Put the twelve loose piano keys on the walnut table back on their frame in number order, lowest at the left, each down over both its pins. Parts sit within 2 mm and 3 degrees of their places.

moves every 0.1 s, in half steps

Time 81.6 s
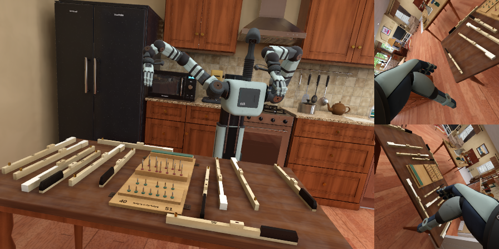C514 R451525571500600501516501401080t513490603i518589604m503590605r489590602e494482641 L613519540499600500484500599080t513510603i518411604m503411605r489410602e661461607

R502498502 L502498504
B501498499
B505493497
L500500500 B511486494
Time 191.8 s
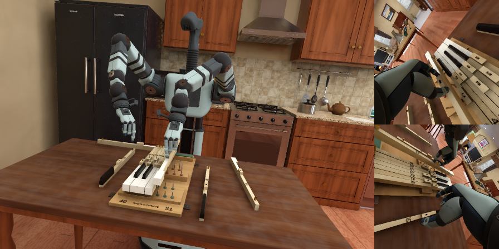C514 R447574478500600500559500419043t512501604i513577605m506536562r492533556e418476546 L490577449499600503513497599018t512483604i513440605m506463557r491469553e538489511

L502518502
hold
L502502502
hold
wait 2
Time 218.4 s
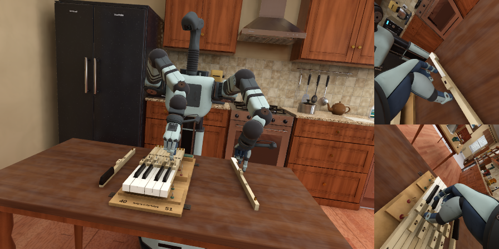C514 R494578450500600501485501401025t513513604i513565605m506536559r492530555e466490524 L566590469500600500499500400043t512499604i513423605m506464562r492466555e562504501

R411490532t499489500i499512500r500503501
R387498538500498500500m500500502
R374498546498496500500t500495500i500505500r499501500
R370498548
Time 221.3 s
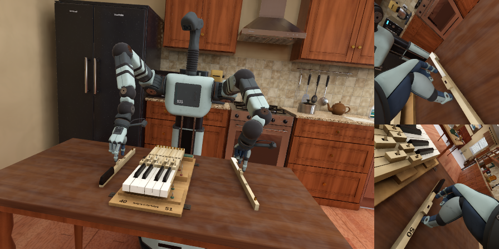C514 R441593468500600500490500401035t513506604i513571605m506536562r492534556e423488532 L565590469500600500499500400043t512499604i513423605m506464562r492466555e563504501

R500522502t500511500i500489500
R498518502t500510500i500495500
R500512502t500503500i500495500
R500504502t500501500i500496500
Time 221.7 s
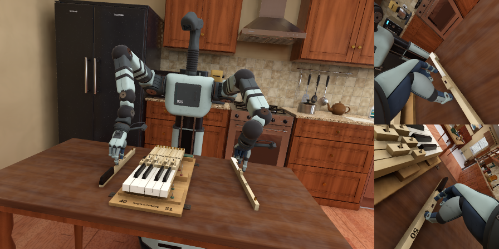C514 R441597468500600500490500401022t512515604i513563605m506536562r492534556e424491530 L565590469500600500499500400043t512499604i513423605m506464562r492466555e563504501

Rt500502500
Ri500497500r500500499
Rt501510498i501491498m500500498r500500498
Rt501516497i502485496m500500497r500500497
Ri502484496
Rt501515497m500500498r500497499
hold
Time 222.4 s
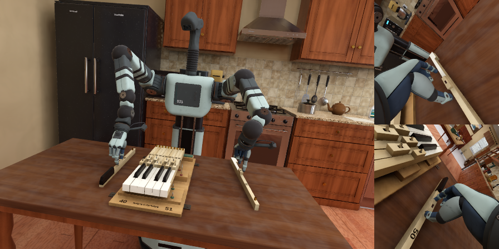C514 R441597468500600500490500401018t513517604i513560605m506536559r492534553e424491530 L565590469500600500499500400043t512499604i513423605m506464562r492466555e562504501

hold
Rr500498501
hold
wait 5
R500482502
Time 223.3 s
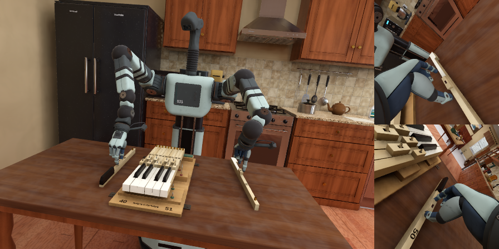C514 R441596468500600501490501401019t513517604i513560605m506536559r492530554e424491530 L565590469500600500499500400043t512499604i513423605m506464562r492466555e563504501

R500458502
R502424502
R506400503
R518402502
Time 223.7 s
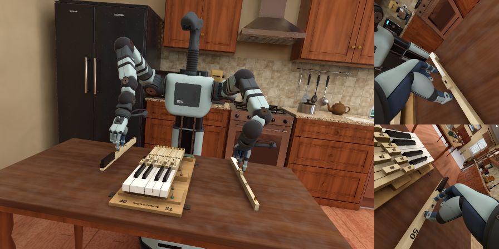C514 R441582467500600500490500401019t513517604i513560605m506536559r492530554e424481537 L565590469500600500499500400043t512499604i513423605m506464562r492466555e562504501

R536424498
R561454489
R585482485502502500500
R609496482
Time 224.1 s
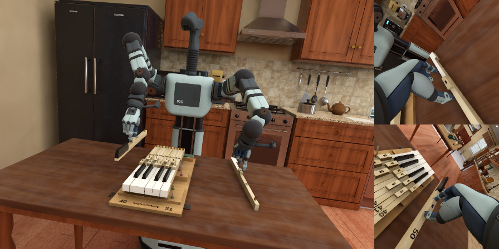C514 R457571465500600501489501401019t513517604i513560605m506536559r492530554e434475538 L565590469500600500499500400043t512499604i513423605m506464562r492466555e563505501

R625498483502502500500e588514460
R631496482e595520464
R629498482502502500500e597526469
R619500483
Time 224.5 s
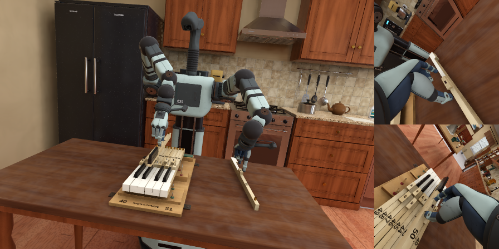C514 R485571460500600503487502401019t513517604i513560605m506536559r492530554e454478531 L566591469500600500499500400043t512499604i513423605m506464562r492466555e562504501

R605502485500502500500
R579506489500502500500
R556510494
R530512497
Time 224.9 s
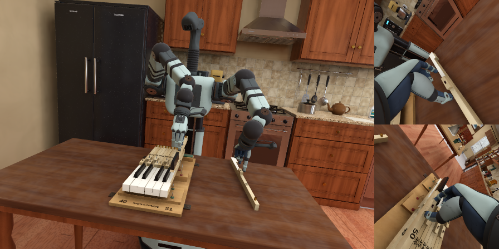C514 R502573458500600503487503401019t513517604i513560605m506536559r492530554e469484528 L566591469500600500499500400043t512499604i513423605m506464562r492466555e562504501

R510508499
hold
hold
hold
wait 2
